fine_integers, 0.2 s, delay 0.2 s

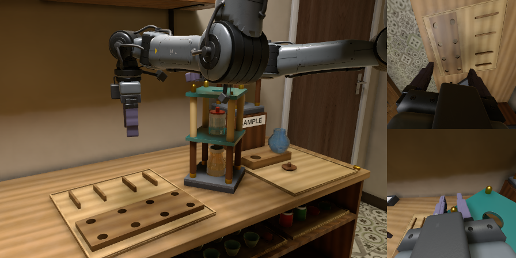R 493 73 1181, 95 18 -26, 19 -98 0, 27. L 387 333 1073, 0 0 -100, 96 -28 0, 85. Base. Camera -375 615 1292, 82 -51 -27, -53 -85 1
49316,7331,118101,-23915,-2299,-18393,2741,38681,33315,107346,-25088,-18835,4,8487,0,0,0

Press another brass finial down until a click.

49287,7325,118056,-23911,-2304,-18404,41,38680,33322,107336,-25087,-18835,10,8487,-4,-3,0
